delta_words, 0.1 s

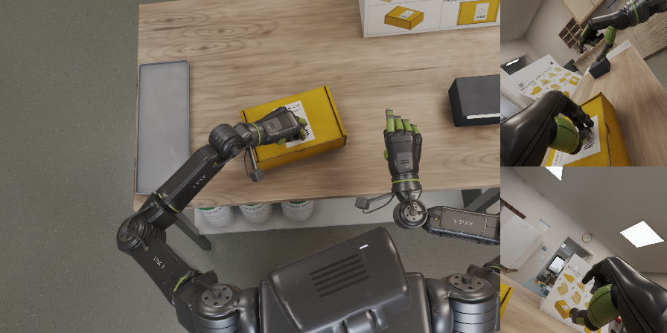R 211 1148 488, -6 47 88, -3 -88 47, 30, tips 15 16 124, 15 77 125, 7 43 74, -10 40 66, -21 39 60. L 1 1225 498, 37 91 19, -82 41 -39, 0, tips 15 -40 122, 25 -51 126, 5 -50 125, -10 -44 55, -22 -42 50. Base. Camera 2179, -9 94 32, 100 10 0

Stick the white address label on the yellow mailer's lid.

R away 1t500500500i500500500m500500500r500500500l500500500 L down 6 away 1 tipaway 0 open 1t500496498i499504499m499502499r500502505l501501504 B500500500
